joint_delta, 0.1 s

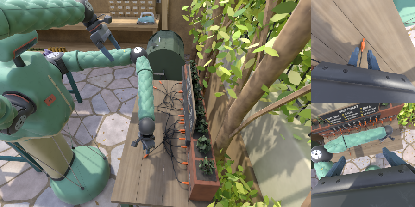R joints 154 26 -109 118 -64 74 84, 554 32 1381, 50 0 -87, 1 -100 0, 110. L joints 96 11 -107 94 98 -71 -63, 707 -171 873, -6 -4 -100, -59 81 0, 26. Torso joints 633. Base. Camera 817 -718 1761, -7 73 -68, 100 8 -1

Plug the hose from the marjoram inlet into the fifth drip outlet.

L493499499494495503497500 B500500500
